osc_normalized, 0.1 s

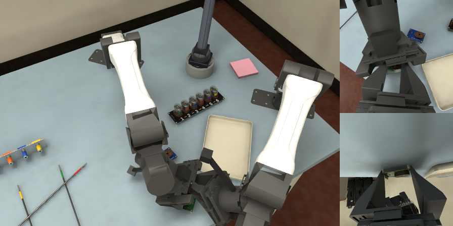R 479 93 14, -3 63 -77, -100 -6 0, 59. L 468 108 91, -10 -74 -66, -94 29 -18, 28. Camera 794 179 787, -57 -21 -79, -34 94 0

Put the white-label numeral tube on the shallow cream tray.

[0.005, -0.002, 0.001, -0.004, 0.000, -0.010, -0.30, 0.013, 0.046, 0.016, 0.055, -0.080, -0.051, 0.35]
